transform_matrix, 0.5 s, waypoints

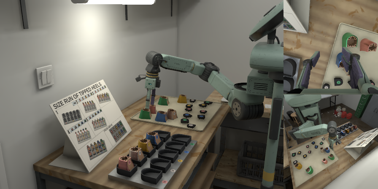R 719 35 967, 12 4 -99, 26 -97 -1, 65. Base. Camera 82 1337 1451, 44 -85 -29, -89 -46 -2
matrix: 0.959 0.257 0.121 0.719 0.255 -0.966 0.038 0.035 0.127 -0.006 -0.992 0.967; gripper: 0.065
base: 0.000 0.000 0.000

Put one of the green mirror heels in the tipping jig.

matrix: 0.936 0.316 0.157 0.762 0.312 -0.949 0.050 -0.040 0.165 0.003 -0.986 0.936
